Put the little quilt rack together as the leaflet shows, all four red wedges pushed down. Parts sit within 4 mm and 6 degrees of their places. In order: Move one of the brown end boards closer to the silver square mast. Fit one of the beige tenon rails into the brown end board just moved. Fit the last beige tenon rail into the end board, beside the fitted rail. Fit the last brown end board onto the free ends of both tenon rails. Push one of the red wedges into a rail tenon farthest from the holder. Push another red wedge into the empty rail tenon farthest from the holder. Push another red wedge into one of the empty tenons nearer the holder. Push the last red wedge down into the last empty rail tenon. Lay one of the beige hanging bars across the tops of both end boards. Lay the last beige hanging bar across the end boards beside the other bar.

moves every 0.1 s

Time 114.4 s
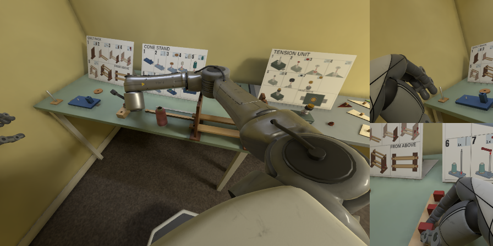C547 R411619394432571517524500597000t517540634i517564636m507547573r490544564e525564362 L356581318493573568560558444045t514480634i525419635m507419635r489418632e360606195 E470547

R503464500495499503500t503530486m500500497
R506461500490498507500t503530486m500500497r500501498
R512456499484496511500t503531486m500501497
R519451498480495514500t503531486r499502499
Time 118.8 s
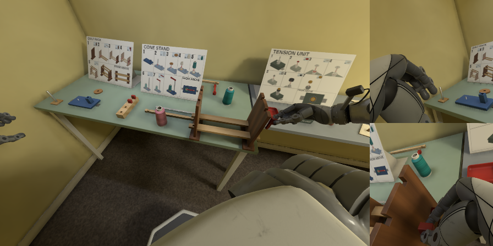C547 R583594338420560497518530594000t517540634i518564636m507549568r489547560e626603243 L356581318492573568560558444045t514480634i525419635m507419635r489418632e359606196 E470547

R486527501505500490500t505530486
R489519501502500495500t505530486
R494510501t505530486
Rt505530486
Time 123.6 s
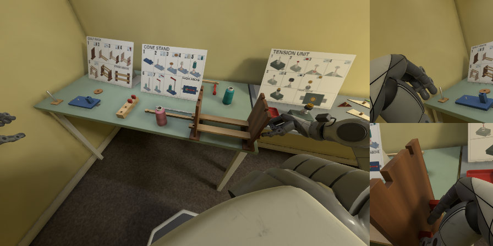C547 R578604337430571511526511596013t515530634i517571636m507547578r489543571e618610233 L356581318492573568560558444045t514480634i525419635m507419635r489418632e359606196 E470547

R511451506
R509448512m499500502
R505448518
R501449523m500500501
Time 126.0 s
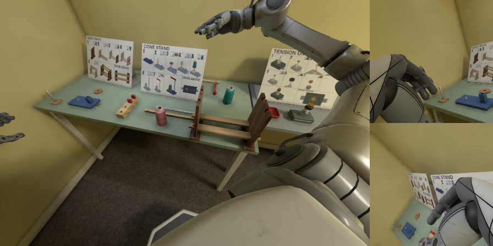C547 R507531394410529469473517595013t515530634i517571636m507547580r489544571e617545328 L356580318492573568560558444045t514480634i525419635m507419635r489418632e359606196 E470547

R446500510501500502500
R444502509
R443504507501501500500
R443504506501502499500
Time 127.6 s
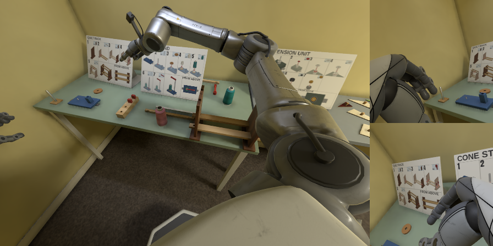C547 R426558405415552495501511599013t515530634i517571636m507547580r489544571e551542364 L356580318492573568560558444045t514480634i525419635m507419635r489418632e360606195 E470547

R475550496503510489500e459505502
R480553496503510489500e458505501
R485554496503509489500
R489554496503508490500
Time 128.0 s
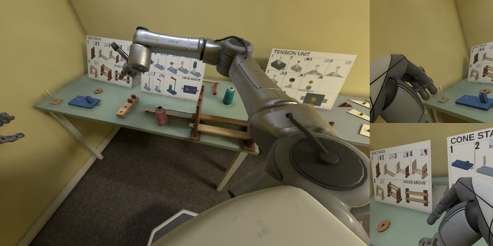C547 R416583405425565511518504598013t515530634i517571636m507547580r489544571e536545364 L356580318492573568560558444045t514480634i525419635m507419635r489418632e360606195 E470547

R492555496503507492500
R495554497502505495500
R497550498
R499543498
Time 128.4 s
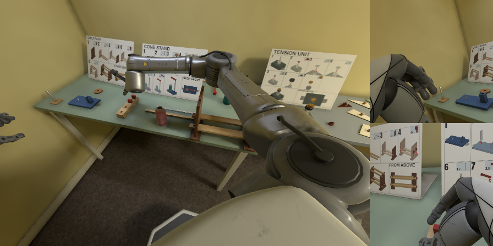C547 R414603405432571518526500597013t515530634i517571636m507547580r489544571e527555363 L356581318492573568560558444045t514480634i525419635m507419635r489418632e360606195 E470547

R501526498
R502510499
hold
hold
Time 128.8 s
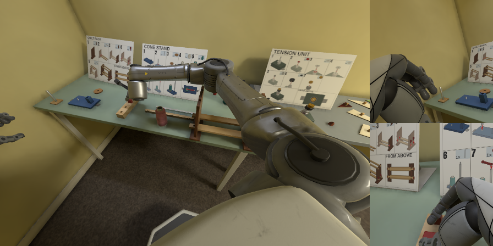C547 R414613405432571518526500597013t515530634i517571636m507547580r489544571e526559363 L356581318492573568560558444045t514480634i525419635m507419635r489418632e360606195 E470547

hold
hold
R501498499
hold
hold
R502499500
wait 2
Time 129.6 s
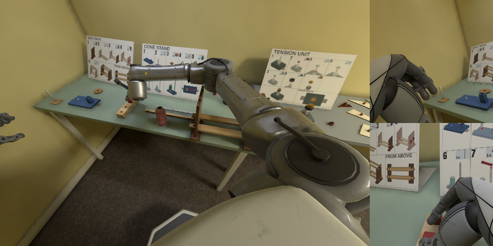C547 R414613405432571518526500597013t515530634i517571636m507547580r489544571e526559363 L356581318493573568560558444045t514480634i525419635m507419635r489418632e360606195 E470547

R501505500
R501512500t500502500i499497500
R501515499t501505500i500494500
R501513499500499500500i501493500
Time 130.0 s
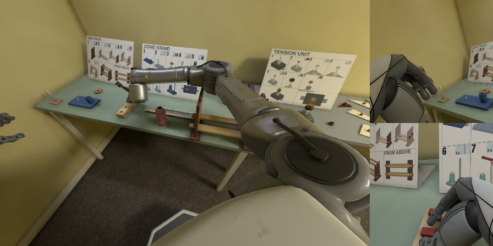C547 R414617405432571518526500597010t515532634i516568636m507547580r489544571e526561363 L356581318493573568560558444045t514480634i525419635m507419635r489418632e360606195 E470547

R501507499t501504500i501493499
R502502499t501504500i501493499
Rt501504500i500499499
Rt500502500i500499500
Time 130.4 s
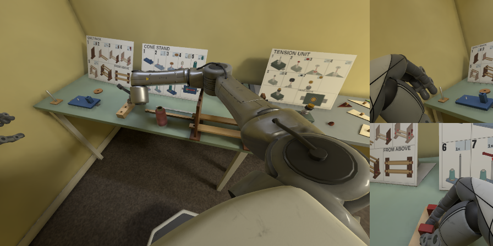C547 R414619405432571517525500597003t516536634i517564636m507547580r489544571e526562363 L356581318493573568560558444045t514480634i525419635m507419635r489418632e360606195 E470547

Rt501510497i502487496m500500499r500500499
Rt502521492i504475490m500500496r500500497
Rt503530486i506467483
Rt503529487m500500497r500500497
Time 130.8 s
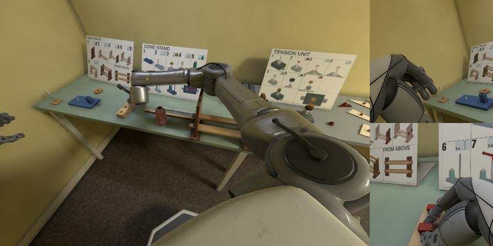C547 R414619405432571517525500597000t517539634i521563636m507548578r489544569e526562362 L356581318493573568560558444045t514480634i525419635m507419635r489418632e360606195 E470547

Rt503528488i502466483m500500497r500500497
Rt503528487i504467483m500500497r500500497
R501497499t503529487m500500497r500500497
R501487499t504530487m500500497r500501497
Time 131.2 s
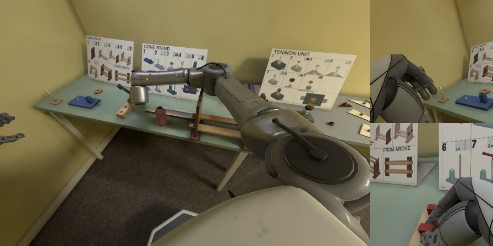C547 R414619405432571518525500597000t517539634i518562636m507548574r489544566e526562362 L356581318492573568560558444045t514480634i525419635m507419635r489418632e360606195 E470547

R501475499499500500500t503529487m500500497r500501497
R502472499495500501500t503529487m500500497r500501497
R505474499488499503500t504530487m500500497
R512474498479499504500t504530487i505468484m500501497r500501498
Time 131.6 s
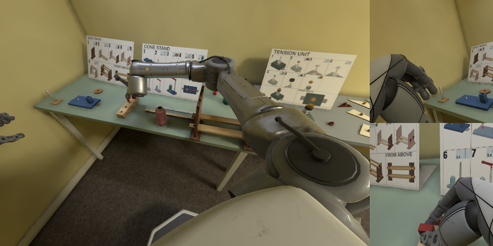C547 R414609404430571512525508597000t517538634i518562636m507548570r489545562e529557364 L356581318493573568560558444045t514480634i525419635m507419635r489418632e360606195 E470547

R519472493472500504500t504530487
R526470487469502503500t504530487r500502499
R532470480468505500500t504530487
R536472475470509496500t504530487
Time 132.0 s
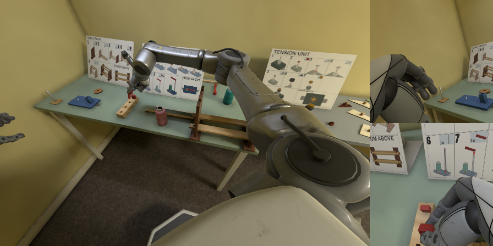C547 R424597398428568485528548583001t517538634i518562636m507549568r489547560e538552364 L356581318493573568560558444045t514480634i525419635m507419635r489418632e360606195 E470547

R537475471472513492500t504530487
R538479467476516489500t504530487
R538482465479519487500t504530487
R538485465483522485500t504530487
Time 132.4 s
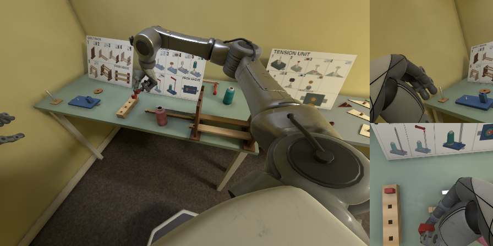C547 R437589386431569478548566558001t517538634i518562636m507549568r489547560e544545364 L356581318493573568560558444045t514480634i525419635m507419635r489418632e360606195 E470547

R537488465486524484500t504530487
R535491466490526483500t504530487
R533493468493528482500t504530487
R531494470496528482500t504530487e491481498
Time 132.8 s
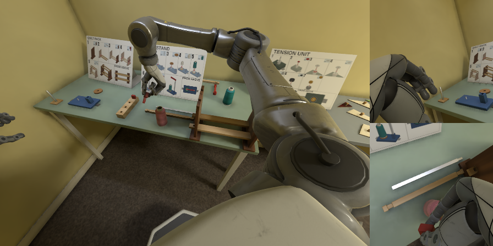C547 R454585371443582491580558519001t517538634i518562636m507549568r489547560e545538364 L356581318492573568560558444045t514480634i525419635m507419635r489418632e360606195 E470547

R528496472498529482500t504530487e491468495
R527497475500529483500t504530487e489460492
R525498477501530483500t504530487e488466492
R523499480503530484500t504530487e486473493
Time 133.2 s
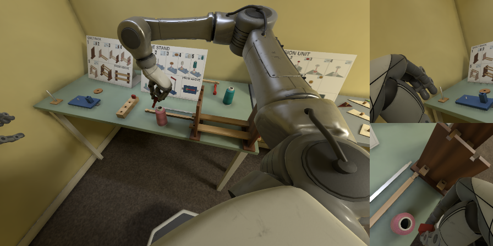C547 R465584363461592508591540487001t517538634i518562636m507549568r489547560e543524361 L356580318492573568560558444045t514480634i525419635m507419635r489418632e360606195 E470547

R522500483504530484500t504530487e484479494
R521501485505530485500t504530487e484479493
R520502487505530485500t504530487e485487495
R518503490506530485500t504530487e485494497
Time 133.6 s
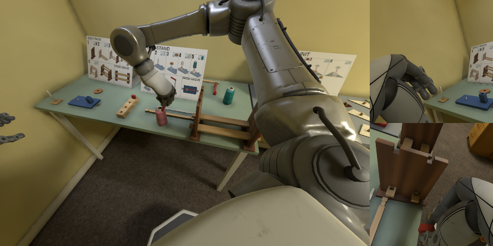C547 R474585356489596526583523450001t517538634i518562636m507549568r489547560e537515358 L356581318492573568560558444045t514480634i525419635m507419635r489418632e360606195 E470547

R517504492506530486500t504530487
R517505494506530486500t504530487
R517506495507529486500t504530487
R516507497507529487500t504530487
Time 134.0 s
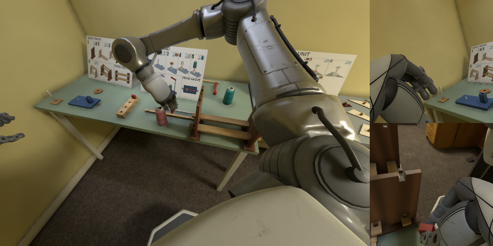C547 R483587353526591532554514417001t517538634i518562636m507549568r489547560e533516358 L356580318492573568560558444045t514480634i525419635m507419635r489418632e360606195 E470547

R516508498507529487500t504530487
R516511499506530487500t504530487
R517513501506530488500t504530487
R517516502506530488500t504530487
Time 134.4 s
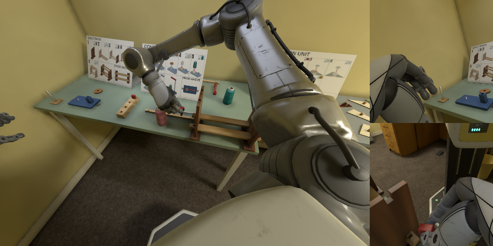C547 R491591353555581523517516403001t517538634i518562636m507549568r489547560e534520359 L356581318493573568560558444045t514480634i525419635m507419635r489418632e360606195 E470547

R518519501506529488500t504530487
R518522501506527489500t504530487
R517523500505523491500t504530487e509513504
R514521498503514495500t504530487e506510503
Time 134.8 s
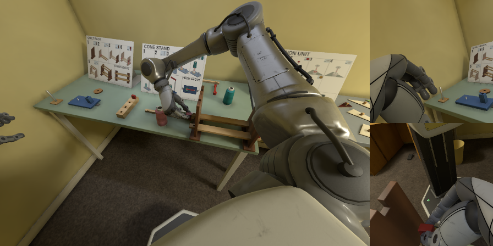C547 R498599353573569503482524405001t517538634i518562636m507549568r489547560e539525361 L356580318493573568560558444045t514480634i525419635m507419635r489418632e360606195 E470547

R511517498501506498500t504530487
R506509498t504530487
Rt504530487
R501499499t504530487
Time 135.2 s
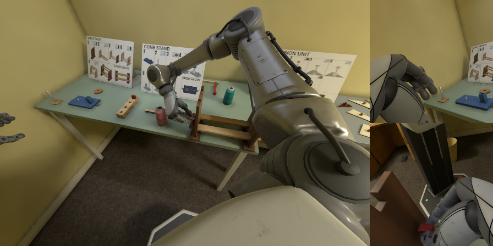C547 R501604352574567500477525406001t517538634i518562636m507549568r489547560e540528362 L356581318492573568560558444045t514480634i525419635m507419635r489418632e360606195 E470547

Rt504530487
Rt504530487
R502501499498500500500t504530487
R504503498497500499500t504530487
R503505498t504530487
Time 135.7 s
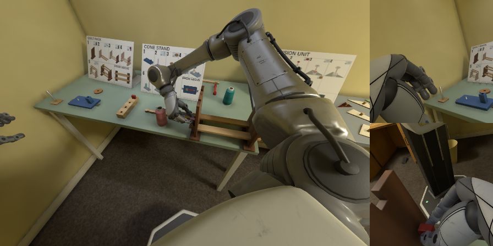C547 R502605352574567498477523405001t517538634i518562636m507549568r489547560e540529362 L356581318492573568560558444045t514480634i525419635m507419635r489418632e360606195 E470547

R502504499t504530487
R501503499t504530487
R500501498t504530487
R500500497t504530487
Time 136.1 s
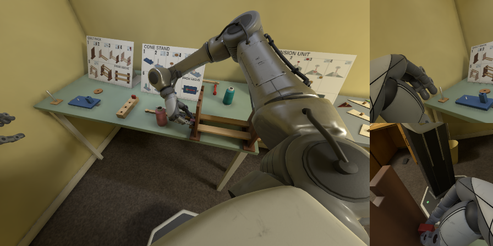C547 R502607351575567498478523405001t517538634i518562636m507549568r489547560e540530362 L356581318492573568560558444045t514480634i525419635m507419635r489418632e360606195 E470547

R500500497499500500500t504530487
R501500499496500501500t504530487
R502501503492500502500t504530487
R503503506488500503500t504529487
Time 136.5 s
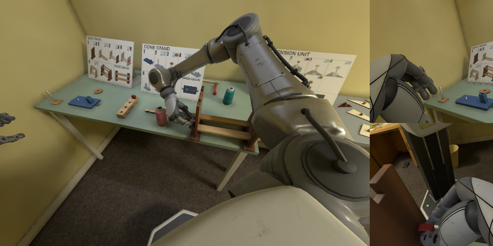C547 R502607351574567494477517404001t517538634i517562636m507549568r489547560e540531363 L356581318492573568560558444045t514480634i525419635m507419635r489418632e360606195 E470547

R503503508486500503500t504529487
R503502505490500502500t504529487
Rt504529487
Rt504529487
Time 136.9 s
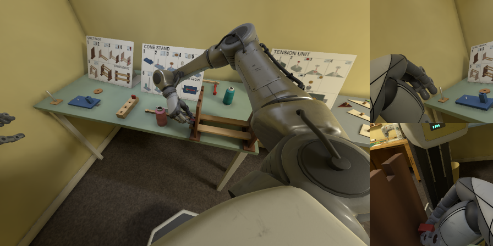C547 R503608353572568485477503403001t517538634i517562636m507549568r489547560e541536363 L356581318492573568560558444045t514480634i525419635m507419635r489418632e360606195 E470547

Rt504529487
R500500500t504529487
R501504500t504529487
R502509500t503523491i505475489
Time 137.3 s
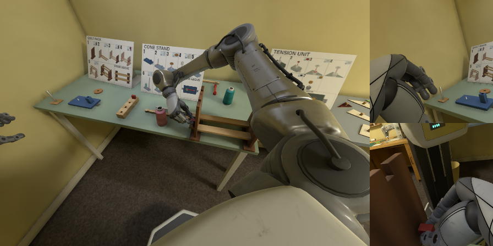C547 R502609353572568485477503403001t517538634i517562636m507549568r489547560e540537364 L356581318492573568560558444045t514480634i525419635m507419635r489418632e360606195 E470547

R502511499t501508498i501491497
R501510499t500499500i501500500
R501506499i500501500
hold
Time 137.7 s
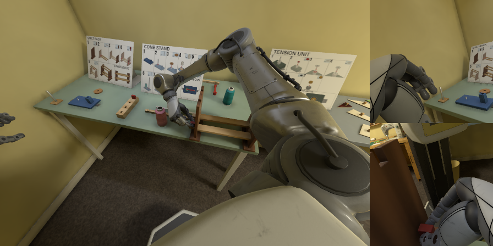C547 R503613353572568485477503403003t516536634i517563636m507549568r489547560e540539364 L356581318492573568560558444045t514480634i525419635m507419635r489418632e360606195 E470547

Rt500500499i500501500
Rt500498500i500503500
Rt499494500i499507499m500499503r500498503
Rt499494500m500498505r500497507
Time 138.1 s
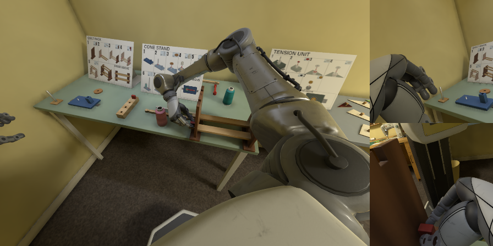C547 R503613353572568485477503403008t516534634i517567636m507548568r489546561e540539364 L356581318492573568560558444045t514480634i525419635m507419635r489418632e360606195 E470547

Rt499497500i499504500m500499508r500497507
Ri500501500r500499506
R500497500i500499500m500501504r500500504
R498488500m500500502r500500503
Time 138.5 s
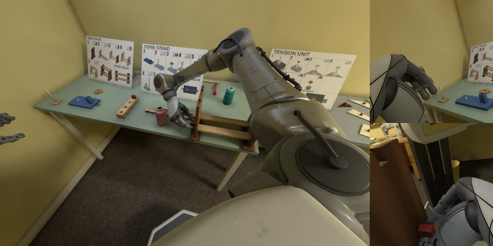C547 R503612353572568485477503403012t515531634i517571635m507547576r489544569e540539364 L356581318492573568560558444045t514480634i525419635m507419635r489418632e360606195 E470547

R495478501500498500500i499500500m499500502
R494476500499493502500m499500502
R494478500497486504500m500500502r500500501
R493482501496478507500m500500502
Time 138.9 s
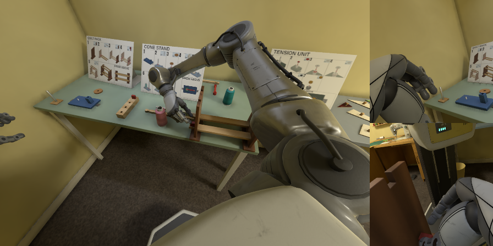C547 R500604354571570491487500401012t515531634i516571635m507547578r489544571e538534363 L356581318492573568560558444045t514480634i525419635m507419635r489418632e360606195 E470547

R490485502496472508500m500500502e475483495
R488488504497470509500e469475492
R486490507498470509500e469470489
R485491510498469509500e475476490
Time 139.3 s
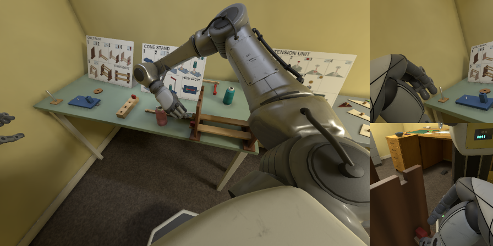C547 R496599356562578512524497403012t515531634i516571635m507547580r489544571e528524360 L356580318492573568560558444045t514480634i525419635m507419635r489418632e360606195 E470547

R484492512499469509500t500499500e480481491
R483493515500469509500e481476488
R481493518502469510500e485476488
R479493521503470510500e491482491
